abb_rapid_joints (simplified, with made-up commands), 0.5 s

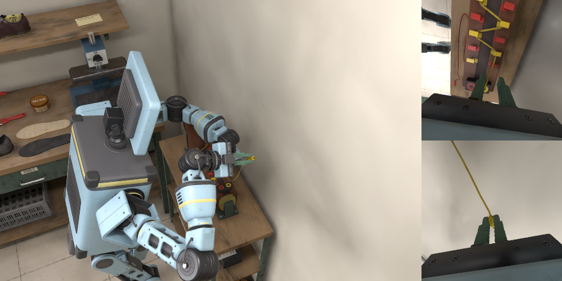R joints 143 66 -75 131 66 -87 105, 449 -290 587, 95 -4 -31, 23 76 61, 11. L joints 103 5 -85 76 85 -94 -20, 501 -30 198, -1 0 -100, 100 -1 -1, 26. Torso joints 473. Base. Camera -12 -1066 1617, 27 64 -73, 92 -38 0
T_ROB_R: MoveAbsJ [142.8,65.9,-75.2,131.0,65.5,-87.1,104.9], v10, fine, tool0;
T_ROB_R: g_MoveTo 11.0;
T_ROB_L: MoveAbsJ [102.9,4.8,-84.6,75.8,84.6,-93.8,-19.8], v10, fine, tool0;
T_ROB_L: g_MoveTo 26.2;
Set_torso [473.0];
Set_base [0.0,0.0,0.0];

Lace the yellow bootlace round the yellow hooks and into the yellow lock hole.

T_ROB_R: MoveAbsJ [142.9,66.1,-75.0,130.9,65.3,-87.0,104.6], v10, fine, tool0;
T_ROB_R: g_MoveTo 0.0;
T_ROB_L: MoveAbsJ [105.0,-4.1,-84.6,69.2,86.0,-94.3,-17.3], v150, fine, tool0;
Set_base [-0.1,0.2,0.0];
